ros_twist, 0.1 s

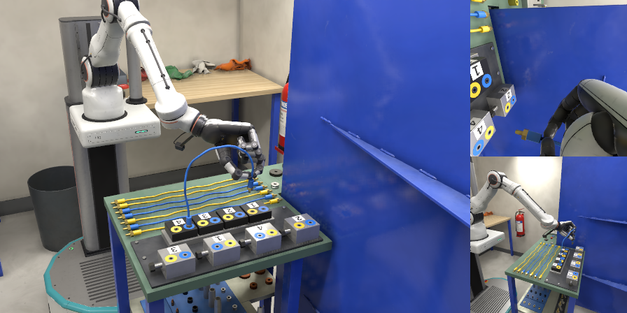R 819 252 208, 80 12 -59, -8 99 9, 0, tips 24 54 155, 27 73 157, 10 64 89, -14 61 79, -31 60 72. Base. Camera 1834 -303 787, -82 40 -41, 43 90 2

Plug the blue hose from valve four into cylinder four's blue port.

twist: {linear: {x: 0.199, y: -0.002, z: -0.112}, angular: {x: -0.20, y: -0.30, z: -0.19}}
gripper: {position: 0.000}
thumb: {thumb_x: 0.000, thumb_y: 0.000, thumb_z: 0.000}
index: {index_x: 0.000, index_y: 0.000, index_z: 0.000}
middle: {middle_x: 0.000, middle_y: 0.000, middle_z: 0.000}
ring: {ring_x: 0.000, ring_y: 0.000, ring_z: 0.000}
little: {little_x: 0.000, little_y: 0.000, little_z: 0.000}
cmd_vel: {linear: {x: 0.000, y: 0.000}, angular: {z: 0.00}}
